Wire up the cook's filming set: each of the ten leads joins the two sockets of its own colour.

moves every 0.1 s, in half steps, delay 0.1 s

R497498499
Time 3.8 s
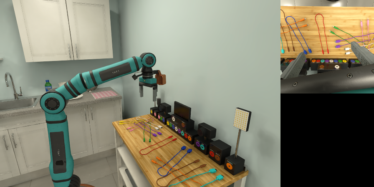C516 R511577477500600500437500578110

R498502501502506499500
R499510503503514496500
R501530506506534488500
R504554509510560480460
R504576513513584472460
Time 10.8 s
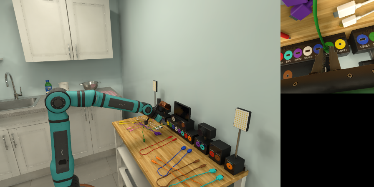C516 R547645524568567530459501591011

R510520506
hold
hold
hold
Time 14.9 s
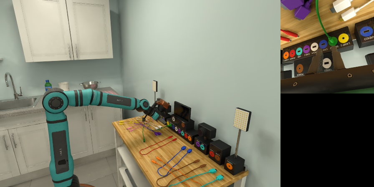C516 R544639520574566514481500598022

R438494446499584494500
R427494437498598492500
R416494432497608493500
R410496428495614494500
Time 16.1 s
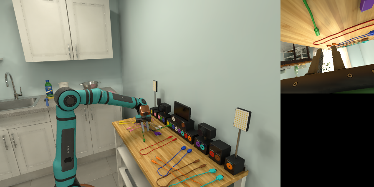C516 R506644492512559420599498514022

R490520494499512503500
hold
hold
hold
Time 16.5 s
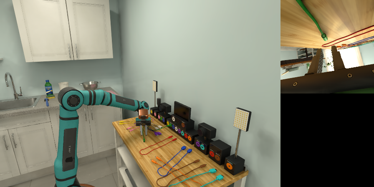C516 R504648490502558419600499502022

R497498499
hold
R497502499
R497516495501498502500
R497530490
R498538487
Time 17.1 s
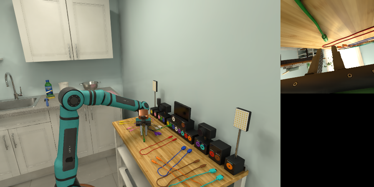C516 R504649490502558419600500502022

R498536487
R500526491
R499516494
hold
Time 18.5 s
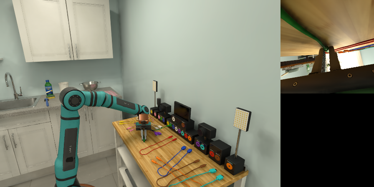C516 R503656488502558419600501503011

R503408505502492499500
R510388515502482499500
R526384541502456499500
R543392570499428498500
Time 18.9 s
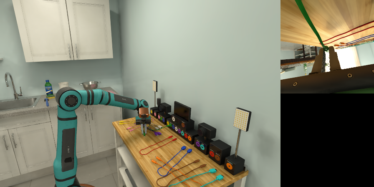C516 R505643490507559420600500509011

R557406599499402498500
R565420620499388498500
R566440632501380497500
R563458643501376497500
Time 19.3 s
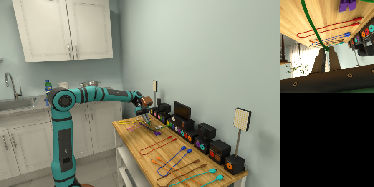C516 R514628505545559433583501556011

R554484649502376499500
R546510655502374499500
R536538653504376498500
R528558651504376498500
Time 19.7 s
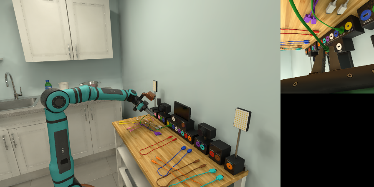C516 R524626528577559476529502596011

R525578639504386500500
R526588623504400500500
R531586592504430500500
R534578561504458498500
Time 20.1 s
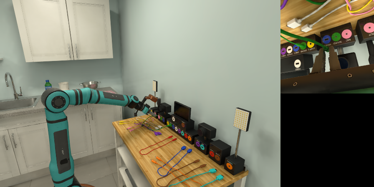C516 R529638550576560524469501595011

R529556533
R519538517
R510518506
hold
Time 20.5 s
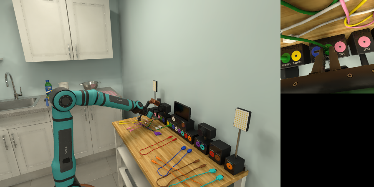C516 R534647556573559534457500590011

hold
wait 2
R504498500
R510500502
R516500506
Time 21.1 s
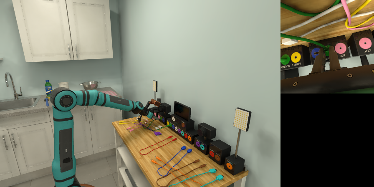C516 R534648556573559534457500590011

R520498508
R520496510
R523496511
R523498511
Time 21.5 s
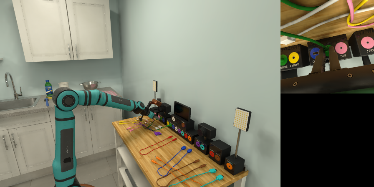C516 R537648558573559534457500590011

R523498511
R520498508
hold
hold
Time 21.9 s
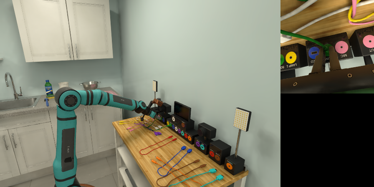C516 R540648559573560534458500591011

hold
R503498501
R496498497
R494498496
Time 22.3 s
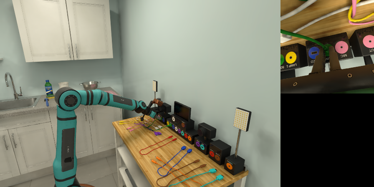C516 R540648559572560534458500591011

hold
hold
hold
R497498499498500501510
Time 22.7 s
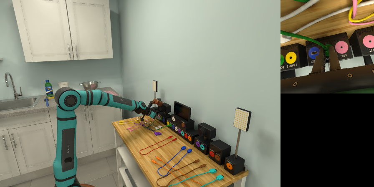C516 R540648559573559535457500590011

R499498498498500501508
hold
hold
hold
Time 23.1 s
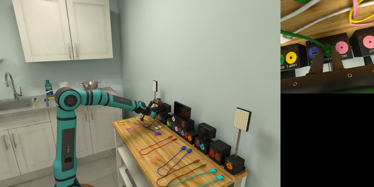C516 R540649559573559534457500590019

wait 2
R488480494
R480462490
R472444483
R472440474500500500503
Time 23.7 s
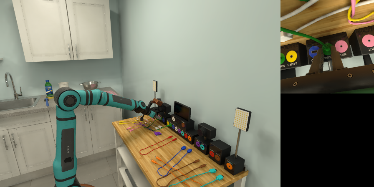C516 R539647558573559534457500590019

R487454446501498502500
R506470417499494503500
R527488385500492504500
R536494367498490505500
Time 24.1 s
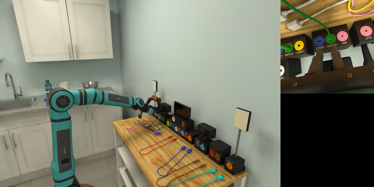C516 R536639551572560535456500590022

R541498356498490505500
R542498348497490504500
R545504345497488504500
R547516340495488504500
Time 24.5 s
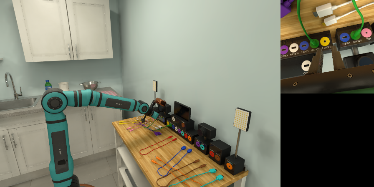C516 R542639529568562538452499587022

R545530345495488504500
R537544369497490504500
R526550403
R515542444498496501500
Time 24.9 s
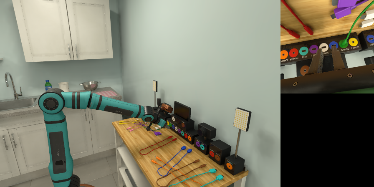C516 R548643504564565542446499584022

R506528475
R499514494
R497504499
hold
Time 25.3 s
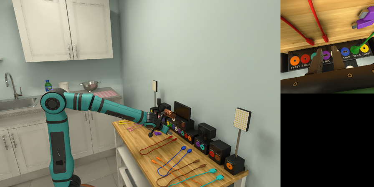C516 R550649497563565543444499583022

hold
R502512504
R505526506498500501500
R506536508
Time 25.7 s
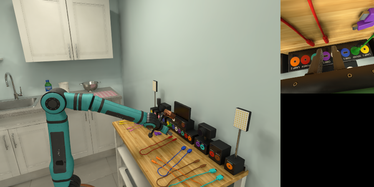C516 R550650497563565542444500583022

R506534508
R503524505
R502514504
hold
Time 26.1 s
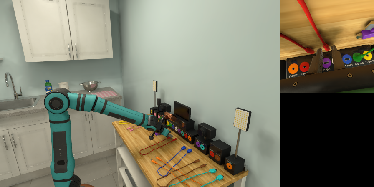C516 R552656498562566542444500583022

hold
hold
R497498499498500501478
hold
hold
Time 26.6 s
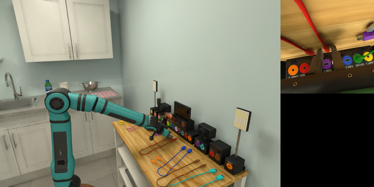C516 R552656498562566542444500583012

R498498501500500500500
hold
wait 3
R497472499
R497446499
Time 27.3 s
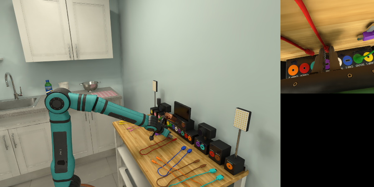C516 R552656498562567541444500583010

R497412499
R501400493500502500500
R517416472500508500500
R536446447500514500500
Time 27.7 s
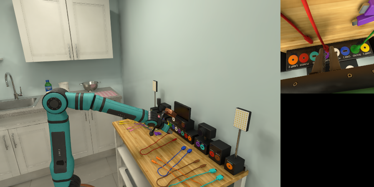C516 R552646498562567541444500583010

R561484424500522500500
R575514417498524501500
R574534437498520501500
R560546469
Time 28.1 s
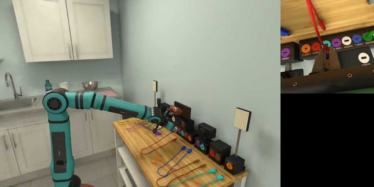C516 R560640488565567535453499588010

R540540492500506500500
R524528504
R509512505
hold
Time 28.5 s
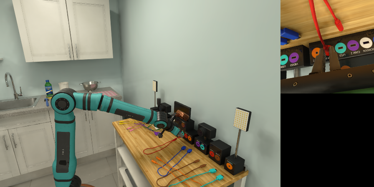C516 R568647484567568532457500590010

R498500501
hold
hold
R503496501
R506496504498500501500
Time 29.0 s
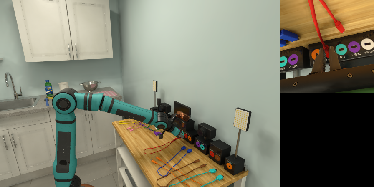C516 R569648484567568532458500591010

R512496506
R515496508
R516496510
R516496510
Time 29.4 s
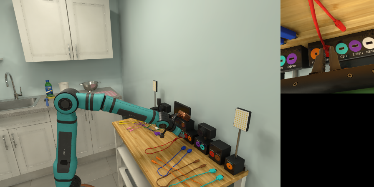C516 R571648485566568531458500591010

R516498510
R518498509
R515498508
hold
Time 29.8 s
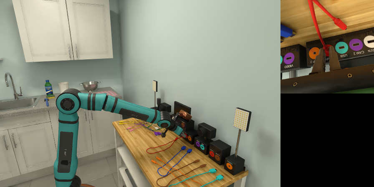C516 R573648486566569531457500590010

hold
R501496502
R496496500
R495496498
hold
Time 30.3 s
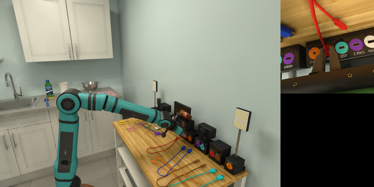C516 R573648486566569531457500591010

hold
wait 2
R497496499499500498510
R498498501499500498509
hold
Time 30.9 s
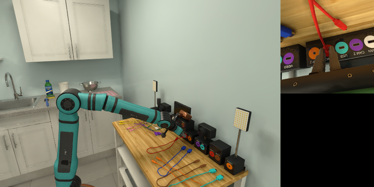C516 R573648486566568531457500591012

hold
hold
hold
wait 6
R489482496
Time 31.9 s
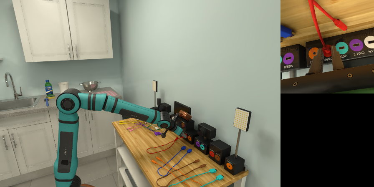C516 R573648486567568531457501591019

R480468492
R472450487
R467446487500498500503
R467458496500484500500
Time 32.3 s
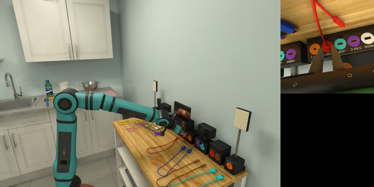C516 R571644485567568531457501590020

R466476508501468502500
R464504522501446502500
R460522533503430501500
R465536533502432499500
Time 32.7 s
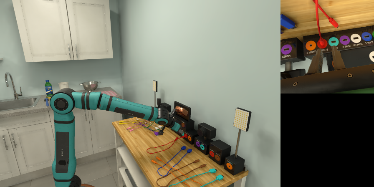C516 R565641487559568543441500581022

R471542527504444498500
R480536519502464499500
R489524510
R495512503
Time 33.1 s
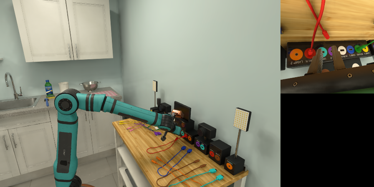C516 R562647491545567559420500560022

hold
hold
hold
R497512504500494500500
R495528504500490500500
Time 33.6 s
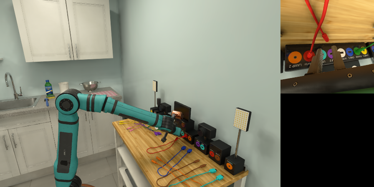C516 R561649491543568560419500559022

R496538506500488500500
R498536505500490500500
R498526505
R499518503
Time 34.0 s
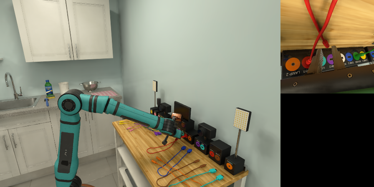C516 R561654492540568562416500555022

hold
R498502501
hold
R496498502498500501478
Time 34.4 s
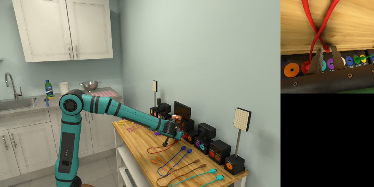C516 R561656492539568562416500554022

hold
hold
hold
hold
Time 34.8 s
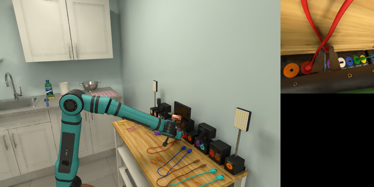C516 R561656492539568562416500554010

hold
R497472499
R497444499
R497412499
R496396495499502498500
R481402480500514500500
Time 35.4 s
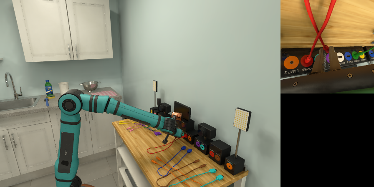C516 R561650492539568562416500554010

R467416456500528500500
R461434419500548500500
R469448386500564500500
R499466360499572498500
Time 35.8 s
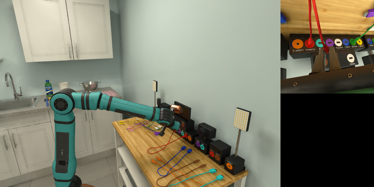C516 R558636486546569557423499564010

R534484350497568499500
R570502351497552499500
R594514355498534501500
R607522359
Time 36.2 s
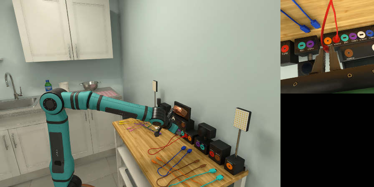C516 R560632464563569536451499587010

R615530366
R616538382
R612548406
R592556442
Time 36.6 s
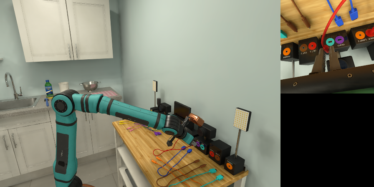C516 R578637442565569532457499590010

R568558476
R541546498
R524530504
hold
